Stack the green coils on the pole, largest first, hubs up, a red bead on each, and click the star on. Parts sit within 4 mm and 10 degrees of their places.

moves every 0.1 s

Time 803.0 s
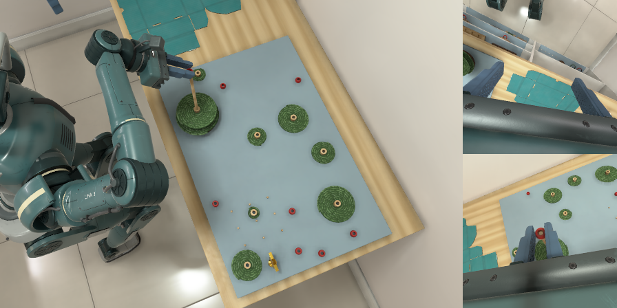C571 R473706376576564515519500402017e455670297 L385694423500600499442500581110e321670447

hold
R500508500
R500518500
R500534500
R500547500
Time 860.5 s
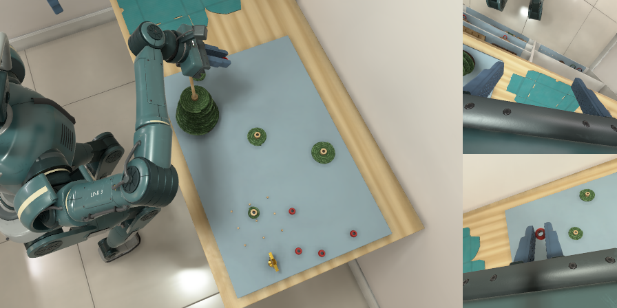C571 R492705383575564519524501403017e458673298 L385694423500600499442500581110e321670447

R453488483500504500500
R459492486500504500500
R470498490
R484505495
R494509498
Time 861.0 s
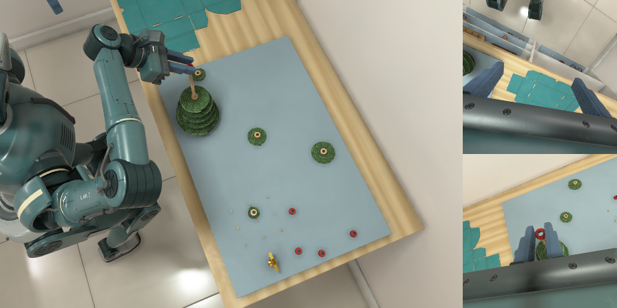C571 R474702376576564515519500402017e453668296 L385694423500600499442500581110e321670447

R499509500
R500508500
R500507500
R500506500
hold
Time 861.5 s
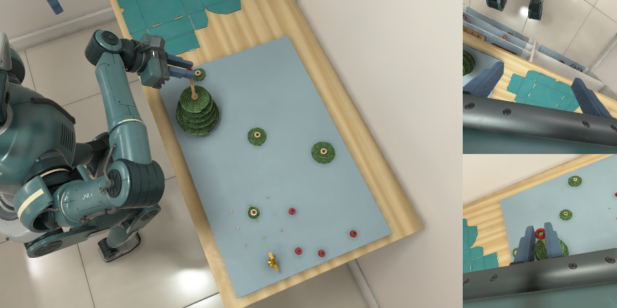C571 R473706376576564515519500402017e454669296 L385694423500600500442500581110e321670447

hold
hold
R500506500
R500515500
R500528500
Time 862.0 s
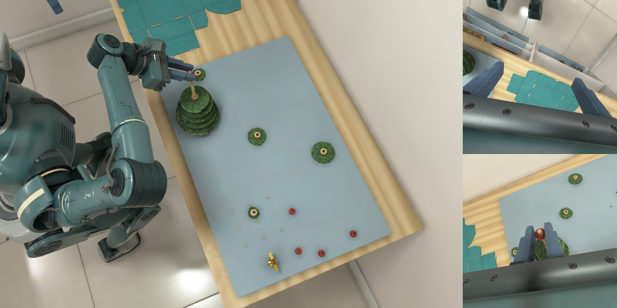C571 R473710376576564515519500402017e455670297 L385694423500600500442500581110e321670447

R500539500e507507507
R500546500e508509509
R500545500
R500537500500500501500
R500527500
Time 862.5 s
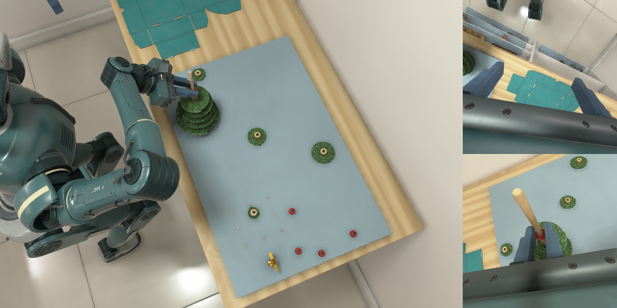C571 R474731376576564515519500402017e459675301 L385694423500600499442500581110e321670447

R500517500
R500511500
R500506500
R500504500500500500518
hold
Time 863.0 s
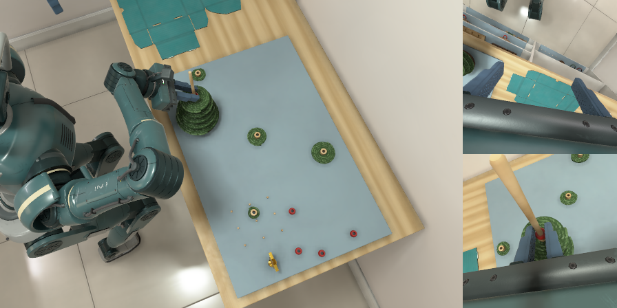C571 R474736376575564515519500402021e461677303 L385694423500600500442500581110e321670447

hold
hold
hold
hold
R493497498
R487494496
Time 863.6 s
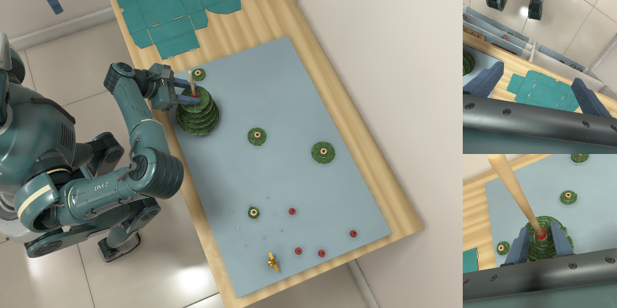C571 R473735376575564515519501402035e461677303 L385694423500600500442500581110e321670447

R483492492
R485493487e493491493
R495495480
R507499474
R522504469500501500500
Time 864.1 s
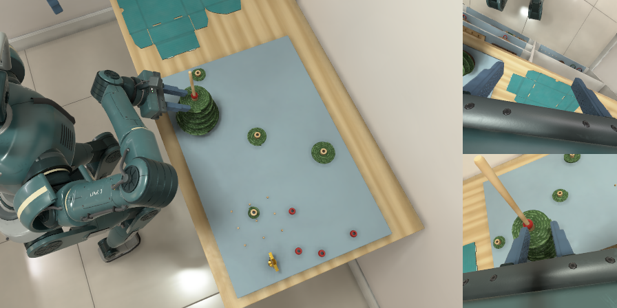C571 R469733368576564515519501402035e459675296 L385694423500600499442500581110e321670447

R533508467
R542512470e508524454
R546515476e506525461
R549517484e505525470
R550518489e508530478
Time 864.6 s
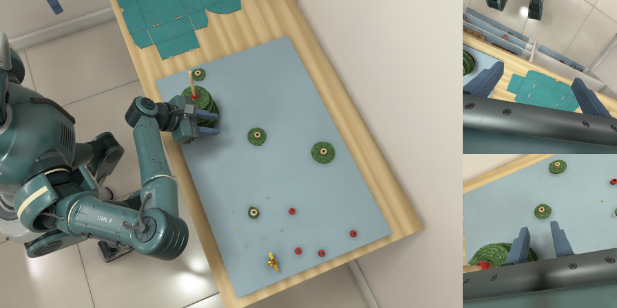C571 R490739354575564514518501402035e463687275 L385694423500600499442500581110e321670447

R551518493e509530485
R551518496
R551519499
R551518501e509522501
R552518501
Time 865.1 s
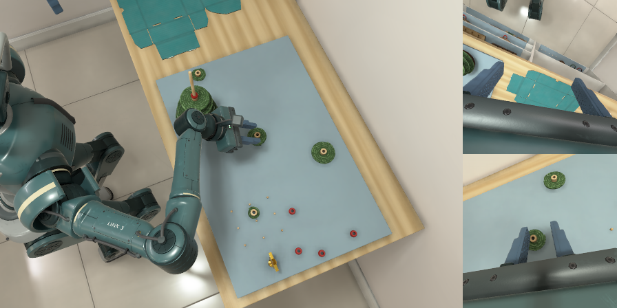C571 R517749352575564514518500402035e468700271 L385694423500600500442500581110e321670447

R552518500
R552516500
R552515499500499500500
R552513497e507507516
R552512496e507506519
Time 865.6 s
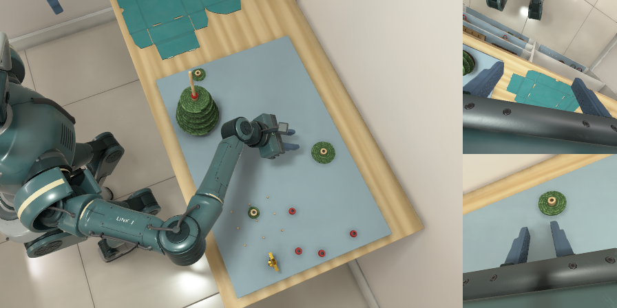C571 R544758350575565514519500402035e472706277 L385694423500600500442500581110e321670447

R550510495e507509519
R547509495e507510521
R536506496e505508517
R523504498e503505512
R510501500
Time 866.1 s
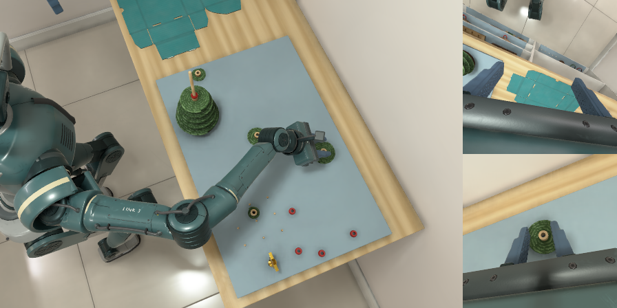C571 R565762347575564514519500402035e474710285 L385694423500600500442500581110e321670447

hold
hold
hold
hold
R500500502
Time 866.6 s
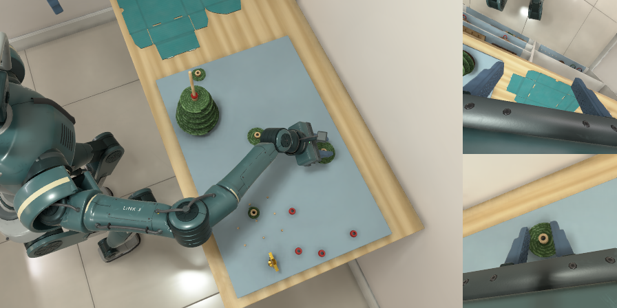C571 R566762347575564515519500402035e474710286 L385694423500600500442500581110e321670447

hold
hold
hold
R500507499500500500494
R500514499
R500517499
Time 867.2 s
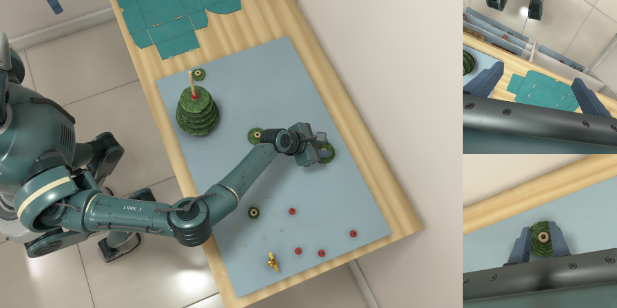C571 R566765347575564515519500402029e475712286 L385694423500600499442500581110e321670447

R500514500
R499510501
R500506500
R500503500
hold
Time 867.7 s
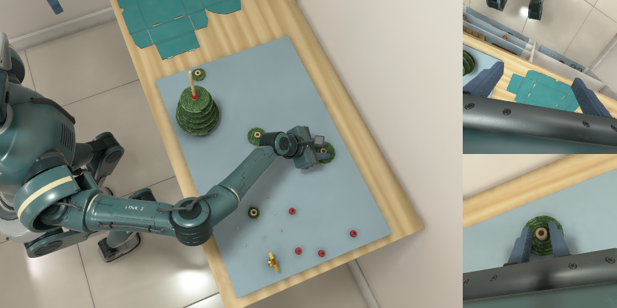C571 R566770347575564515519500402029e475714287 L385694423500600500442500581110e321670447

hold
R500500500500500500472
hold
hold
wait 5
R500500499
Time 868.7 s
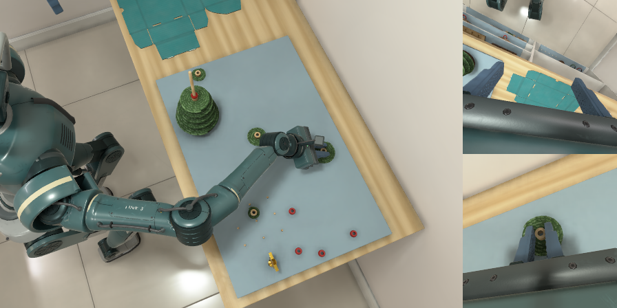C571 R566770347575564515519500402017e475714287 L385694423500600500442500581110e321670447

hold
hold
hold
R499494500
R496488501
R486478505
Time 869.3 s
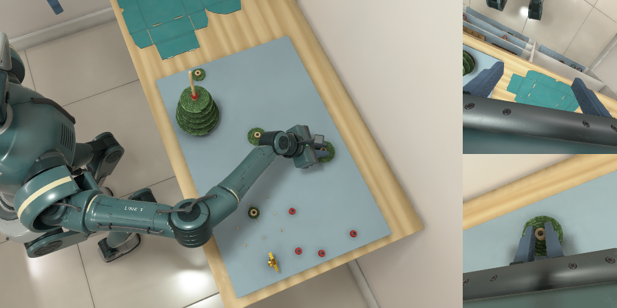C571 R565767347575564514519500402017e475713286 L385694423500600500442500581110e321670447

R476472508
R468466510e493479487
R463464512
R461463513
R461464512
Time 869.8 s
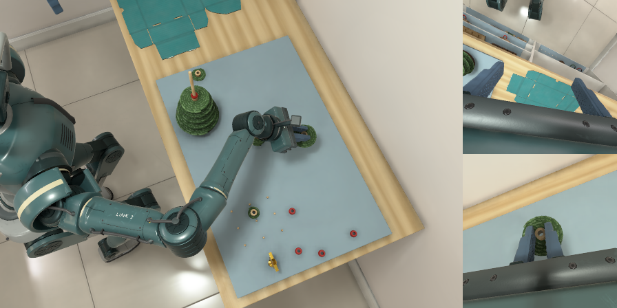C571 R547749353575564515519500402017e472704280 L385694423500600499442500581110e321670447

R461464512
R460464513
R460464513e492479501
R460464513e492478504
R460464513e492478506
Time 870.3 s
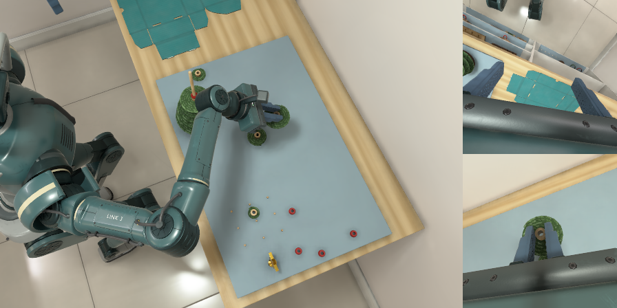C571 R526730360575564515519500402017e468694278 L385694423500600499442500581110e321670447

R461464513500501500500
R460464513
R460465513
R459466513
R459467513
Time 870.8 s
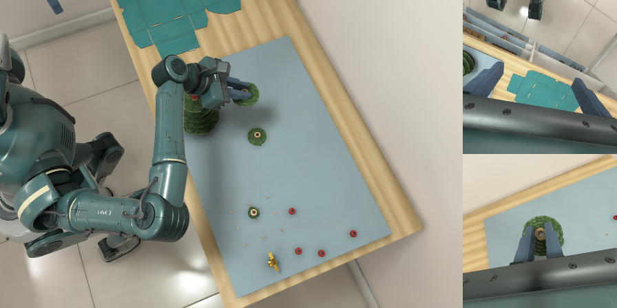C571 R504711366575564514518500402017e463683283 L385694423500600500442500581110e321670447

R457469514e486476515
R456471514e485475516
R454476515e485477518
R453482515e485480519
R458492513e487484518
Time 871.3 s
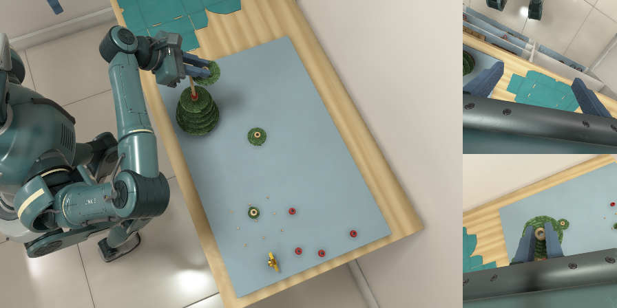C571 R483699373575564514518500402017e456671292 L385694423500600500442500581110e321670447

R467499511
R481507506
R492510503
R498510501
R500509500
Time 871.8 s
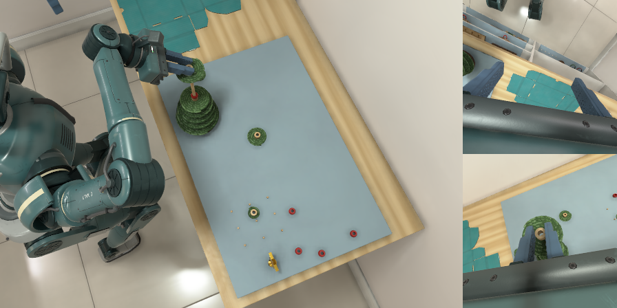C571 R473702376575564514518500402017e454669297 L385694423500600500442500581110e321670447

R500508500500499500500
R501507500
hold
hold
hold
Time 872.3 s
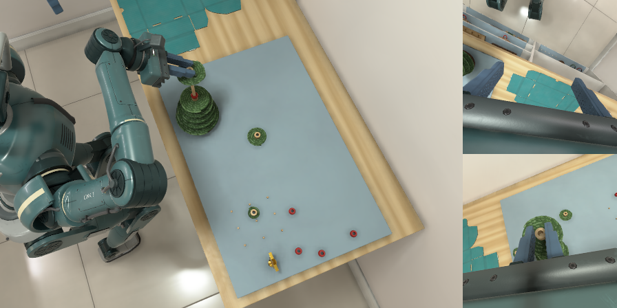C571 R473705376575564515519500402017e455670297 L385694423500600500442500581110e321670447

R500508500
R500519500
R500535500
R500546500e509510507
R500547500
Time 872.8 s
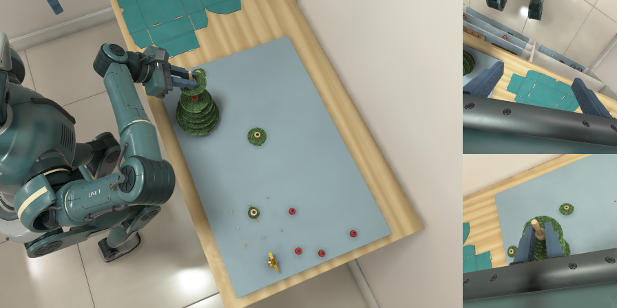C571 R474720376576564515519500402017e458673298 L385694423500600499442500581110e321670447

R499540500
R500528500
R500518500
R500509500
R500505500500500500517
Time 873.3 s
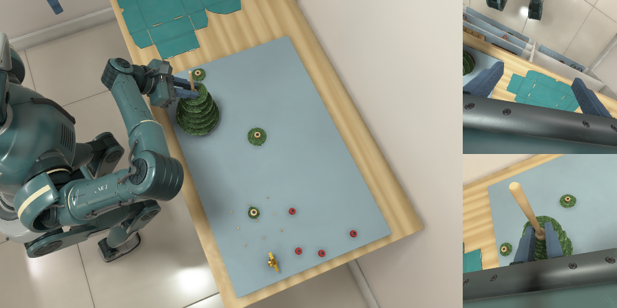C571 R474731376576564515519500402017e461677302 L385694423500600500442500581110e321670447

R500502500
hold
hold
hold
hold
R493497498
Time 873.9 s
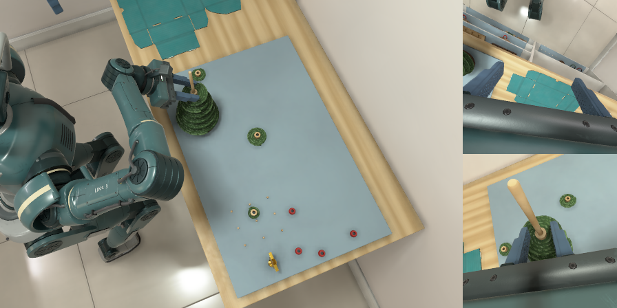C571 R473732376576564515519500402034e461677302 L385694423500600500442500581110e321670447

R487494496
R484492491
R488493483
R497496472e498498472
R508500464e501505460
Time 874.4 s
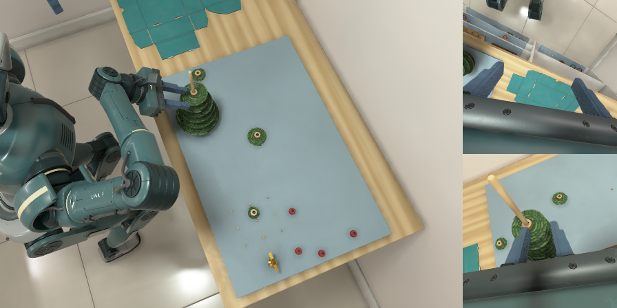C571 R469729367576564515519500402034e459675296 L385694423500600499442500581110e321670447

R521505459e505516449
R530510457e507527444
R536514459e505533443
R539517462e501537447
R541519465e497539451
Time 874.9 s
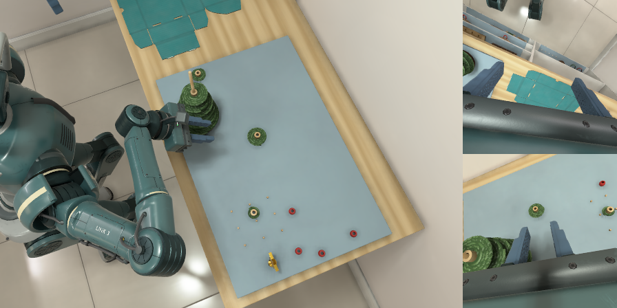C571 R484734348575564515519500402034e462689268 L385694422500600499442500581110e321670447

R541519466e493540455
R542519467e491543460
R542520467e489545464
R542521467
R542521467
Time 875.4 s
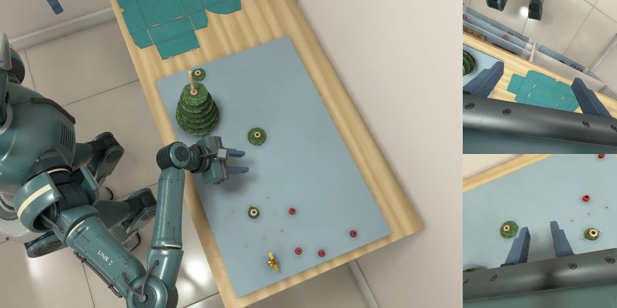C571 R508746329575564515519500402034e457711248 L385694422500600499442500581110e321670447

R542521468
R542521468
R541522468
R541522469
R540521470
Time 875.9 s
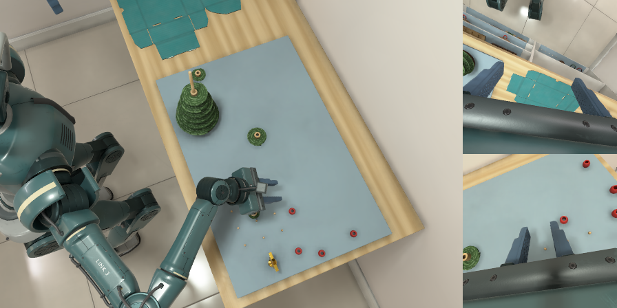C571 R530758312575564515519500402034e450721240 L385694423500600499442500581110e321670447

R538520471
R529516478
R518510486
R508503494
hold
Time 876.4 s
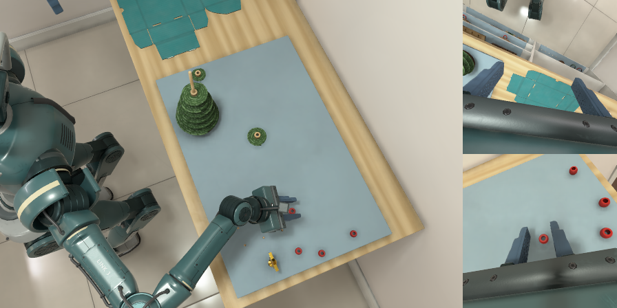C571 R541764303575564515519500402034e450722239 L385694423500600499442500581110e321670447

hold
R500500501
R500501501500500500494
R500506500
R500510500
R500514500
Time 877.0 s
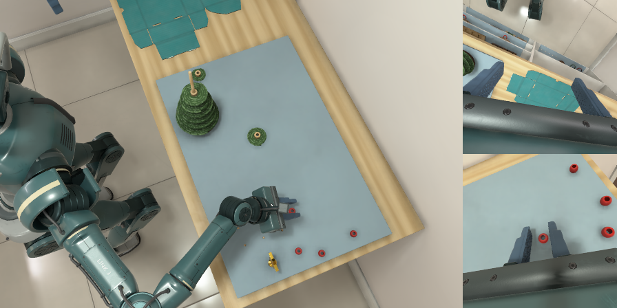C571 R541766304575564515519500402028e450722240 L385694423500600500442500581110e321670447

R500515501
R500513500
R500509500
R499506500
R499504500
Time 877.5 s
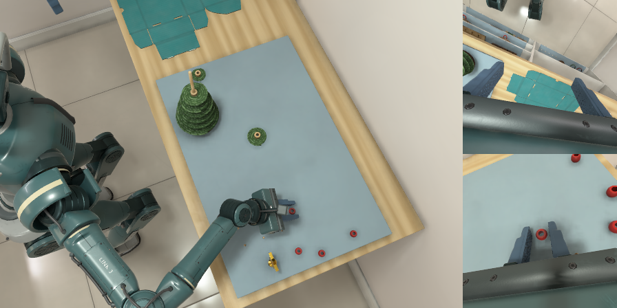C571 R541772304575564515519500402028e451723240 L385694423500600500442500581110e321670447

hold
hold
R501500500500500500472
hold
hold
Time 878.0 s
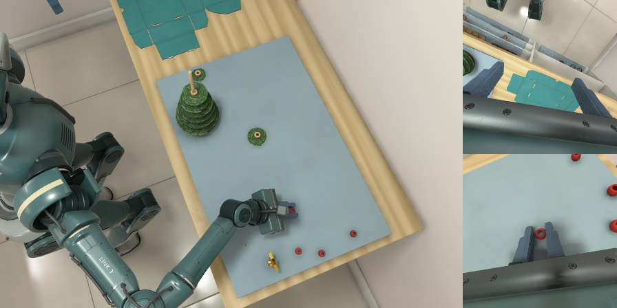C571 R541772304575564515519500402018e451723240 L385694423500600500442500581110e321670447

hold
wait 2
R499494501
R496487503
R490478510
R483472518
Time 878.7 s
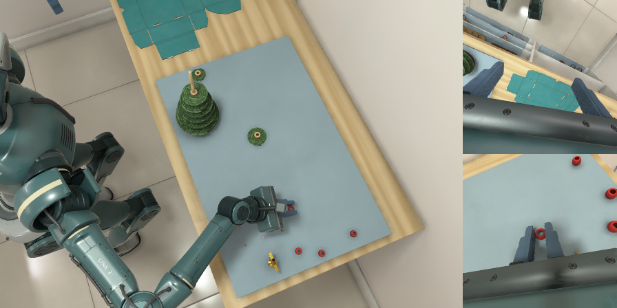C571 R539767305575564515519500402017e450722240 L385694422500600500442500581110e321670447

R478466525
R475463529
R473463530
R472464530
R472464530
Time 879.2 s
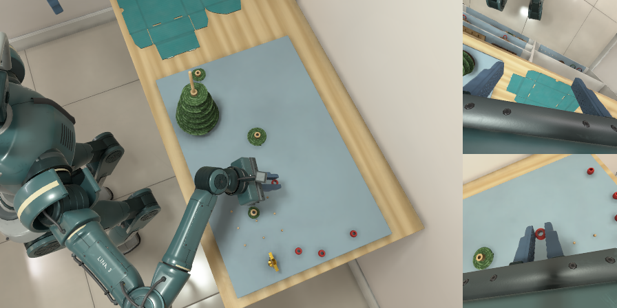C571 R526749320575564515519500402017e454718243 L385694423500600500442500581110e321670447

R473463530
R473464530
R472464531
R471466532
R471467532
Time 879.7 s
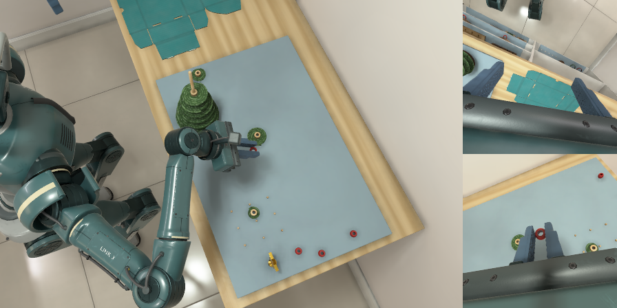C571 R511729336575564515519500402017e461707254 L385694423500600500442500581110e321670447

R470469533
R470470534
R469472535e505468537
R468474536e502467538
R467475536e499468540
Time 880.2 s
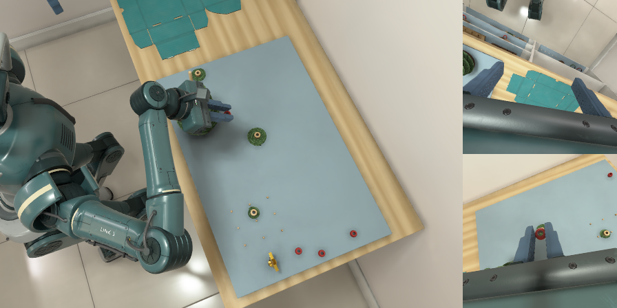C571 R494714354575564515519500402017e464691273 L385694423500600500442500581110e321670447

R466477536
R466478537
R467479536
R471483531
R477489525
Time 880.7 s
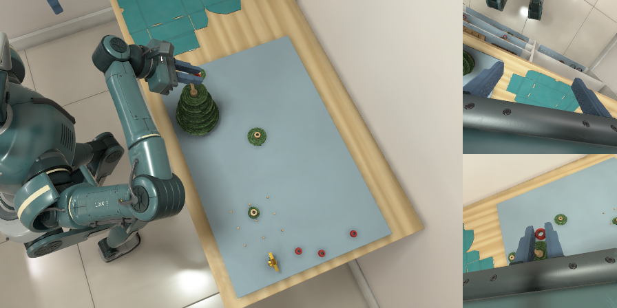C571 R477703372575564515519500402017e461678294 L385694423500600500442500581110e321670447

R487498515
R495505507
R499509501
R500509500e500500499
R501508500
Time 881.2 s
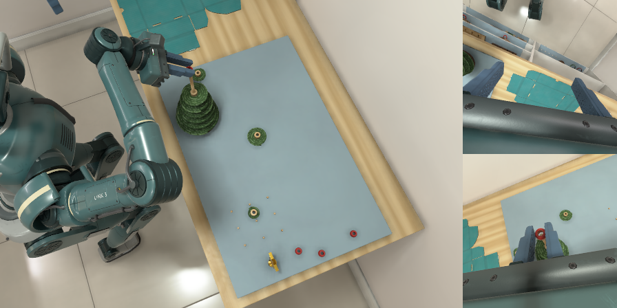C571 R473705376575564515519500402017e460676299 L385694423500600500442500581110e321670447

R500506500
R500504500
hold
hold
R500508500
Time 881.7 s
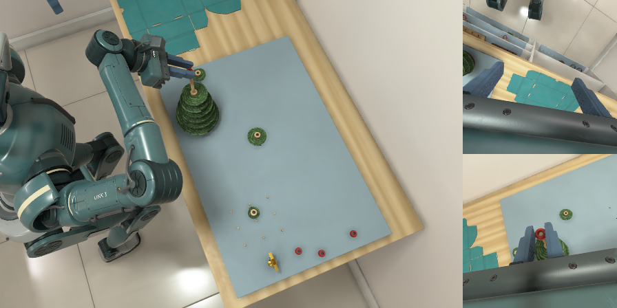C571 R473706376575564515519500402017e461676299 L385694423500600500442500581110e321670447

R500517500
R500532500
R500541500
R500541499
R500533500
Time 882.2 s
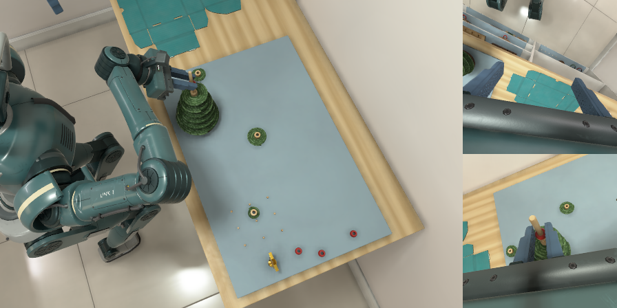C571 R474722376576564515519500402017e465682301 L385694423500600499442500581110e321670447

R500523500
R500515500e501502502
R500508500e500500501
R499503500500500500517
R500502500
